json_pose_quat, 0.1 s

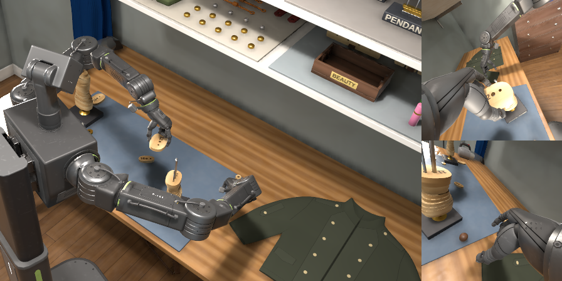R 539 -299 174, -19 15 -97, 62 78 0, 45, tips 13 0 105, 13 78 106, 6 36 62, -8 34 55, -18 33 50. L 399 -75 348, -23 -15 -96, -57 82 1, 36, tips 13 -7 104, 12 -71 105, 5 -38 52, -9 -36 47, -18 -35 43. Base. Camera -374 -1066 1596, 52 50 -70, 76 -64 11
{"right": {"position": [0.539, -0.299, 0.174], "rotation": [0.115, -0.327, -0.937, -0.040], "gripper": 0.045, "thumb": [0.013, 0.000, 0.105], "index": [0.013, 0.078, 0.106], "middle": [0.006, 0.036, 0.062], "ring": [-0.008, 0.034, 0.055], "little": [-0.018, 0.033, 0.050]}, "left": {"position": [0.399, -0.075, 0.348], "rotation": [0.136, 0.298, -0.944, 0.038], "gripper": 0.036, "thumb": [0.013, -0.007, 0.104], "index": [0.012, -0.071, 0.105], "middle": [0.005, -0.038, 0.052], "ring": [-0.009, -0.036, 0.047], "little": [-0.018, -0.035, 0.043]}, "base": [0.000, 0.000, 0.000]}

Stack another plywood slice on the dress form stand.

{"right": {"position": [0.539, -0.299, 0.173], "gripper": 0.044, "thumb": [0.012, 0.000, 0.105], "index": [0.013, 0.079, 0.106], "middle": [0.006, 0.037, 0.061], "ring": [-0.008, 0.034, 0.054]}, "left": {"position": [0.422, -0.132, 0.341], "rotation": [0.131, 0.313, -0.939, 0.044], "gripper": 0.021, "thumb": [0.014, -0.029, 0.101], "index": [0.014, -0.048, 0.102], "ring": [-0.009, -0.037, 0.046]}}
